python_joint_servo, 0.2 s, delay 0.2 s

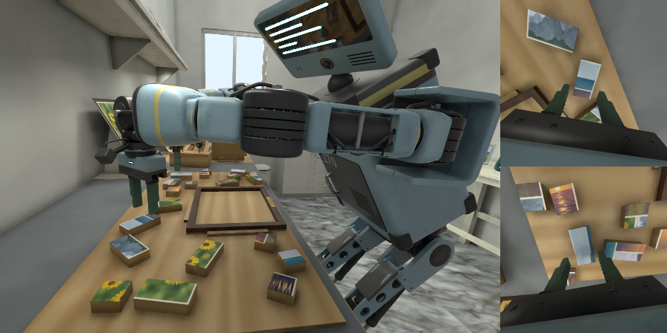R joints 141 27 -123 68 -64 76 27, 637 -235 64, 0 0 -100, -12 99 0, 52. L joints 125 15 -93 57 94 -90 91, 653 130 62, 0 0 -100, 75 -66 0, 52. Torso joints 339. Base. Camera 488 651 291, -15 -96 -25, -99 14 4
right.servo_j([2.462, 0.463, -2.147, 1.194, -1.121, 1.318, 0.468])
right.gripper.move(0.052)
left.servo_j([2.188, 0.268, -1.631, 0.996, 1.644, -1.572, 1.581])
left.gripper.move(0.052)
torso.move(0.339)
base.move(0.000, 0.000, 0.000)

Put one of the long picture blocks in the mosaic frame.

right.servo_j([2.460, 0.462, -2.149, 1.190, -1.122, 1.316, 0.477])
left.servo_j([2.183, 0.266, -1.632, 0.984, 1.641, -1.568, 1.571])
